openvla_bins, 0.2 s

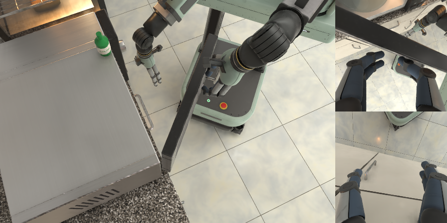R -92 -182 1225, -1 35 94, 65 72 -26, 126, tips 0 -75 146, 12 74 147, -12 74 147. L 117 -87 768, -35 20 91, 5 -97 23, 29, tips 0 24 145, 12 -23 146, -12 -23 147. Camera 1845, 1 -35 -94

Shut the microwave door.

128 128 128 128 128 128 255 128 128 128 128 128 128 128 128 128 97 115 132 126 109 115 61 128 128 128 128 128 128 128 128 128
